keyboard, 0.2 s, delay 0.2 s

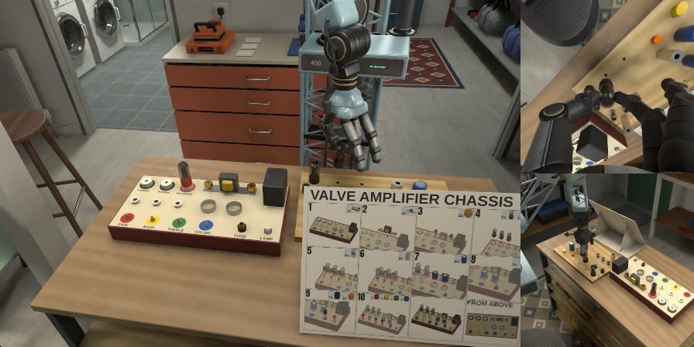R 197 559 838, 2 100 -5, 58 -5 -81, 21, tips 0 -24 175, 30 98 174, 0 21 177, -30 100 174. Base. Camera 708, -3 61 79, 100 5 0

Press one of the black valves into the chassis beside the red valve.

> a45 r12 w4 x15
